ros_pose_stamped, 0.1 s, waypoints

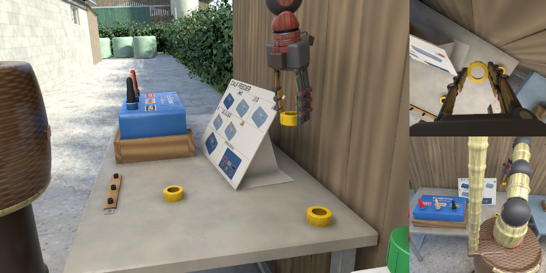R 814 -196 996, 16 8 -98, 43 -90 -1, 53. Camera 381 -933 1197, 25 92 -29, 96 -27 -4
pose: {position: {x: 0.8138, y: -0.1961, z: 0.9961}, orientation: {x: -0.972, y: -0.218, z: -0.086, w: 0.022}}
gripper: {position: 0.0535}

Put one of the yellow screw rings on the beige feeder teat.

pose: {position: {x: 0.8002, y: -0.1688, z: 1.0528}, orientation: {x: -0.972, y: -0.216, z: -0.087, w: 0.023}}
gripper: {position: 0.0476}
